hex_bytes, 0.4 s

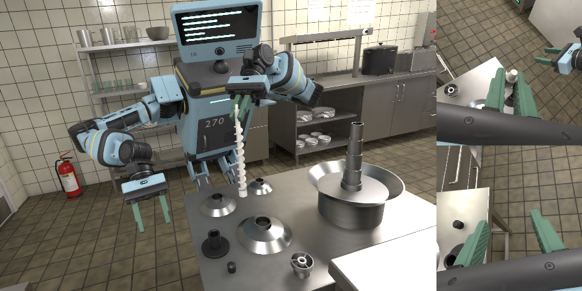R -204 390 510, 29 71 -64, -91 0 -41, 56. L 34 157 622, -40 63 -67, -86 0 52, 12. Base. Camera 568, -4 35 93, 99 10 0

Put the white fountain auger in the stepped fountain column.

8008008008008008007E88224FD42DA317F1642FFF800800800
